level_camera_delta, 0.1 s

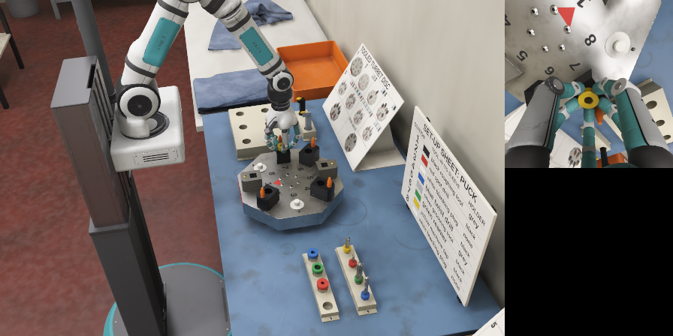R 30 1052 1376, 0 100 -1, -18 1 98, 29, tips 0 -24 146, 22 -8 146, 13 17 146, -13 18 146, -22 -7 146. Base. Camera 1192, -4 64 77, 100 6 0

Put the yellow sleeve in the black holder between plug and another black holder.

R501490497500500500507t500495500i505498500m503505500r497505500l495498500 B500500500
